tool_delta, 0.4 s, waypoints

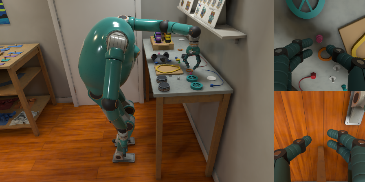R -136 1121 1007, -1 100 -1, -4 1 100, 30, tips 0 -24 145, 12 23 147, -12 23 147. L 351 557 1242, 1 100 0, -88 1 47, 25, tips 0 21 145, 12 -20 146, -12 -21 146. Base. Camera 1435, -2 51 86, 100 4 0

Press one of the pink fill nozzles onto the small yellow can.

R500501500500500500499t500500500i500500500m500500500 L503498502501500500499t500500500i500500500m500500500 B500500500
